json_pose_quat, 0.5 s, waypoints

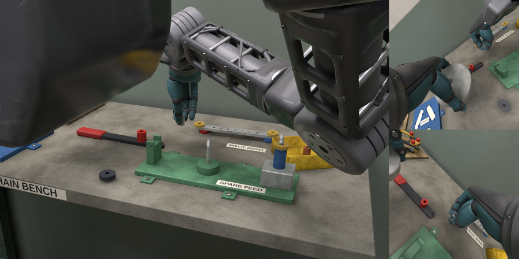R 555 32 78, 0 0 -100, 95 30 1, 6, tips 15 35 124, 22 54 125, 3 58 126, -12 51 121. L 443 188 132, -1 0 -100, -100 0 1, 96, tips 15 4 124, 21 -119 115, 3 -118 119, -13 -114 118. Base. Camera -218 -278 383, 87 31 -38, 34 -94 1
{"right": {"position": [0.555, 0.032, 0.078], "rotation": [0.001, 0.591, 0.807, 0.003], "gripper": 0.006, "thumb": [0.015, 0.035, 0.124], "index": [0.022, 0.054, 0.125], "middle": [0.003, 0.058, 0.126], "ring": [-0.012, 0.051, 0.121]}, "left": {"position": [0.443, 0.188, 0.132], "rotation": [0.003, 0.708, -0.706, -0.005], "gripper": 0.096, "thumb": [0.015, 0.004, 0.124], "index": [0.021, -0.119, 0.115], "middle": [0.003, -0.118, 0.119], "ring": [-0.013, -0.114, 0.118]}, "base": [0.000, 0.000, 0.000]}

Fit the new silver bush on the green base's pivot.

{"right": {"position": [0.474, -0.049, 0.116], "rotation": [-0.001, 0.591, 0.807, 0.001], "gripper": 0.000, "thumb": [0.017, 0.047, 0.120], "index": [0.021, 0.047, 0.123], "middle": [0.004, 0.052, 0.124]}, "left": {"position": [0.443, 0.188, 0.136], "rotation": [0.001, 0.708, -0.706, -0.004], "gripper": 0.093, "thumb": [0.014, -0.038, 0.123], "index": [0.019, -0.108, 0.119], "middle": [0.005, -0.099, 0.122], "ring": [-0.010, -0.105, 0.121]}}
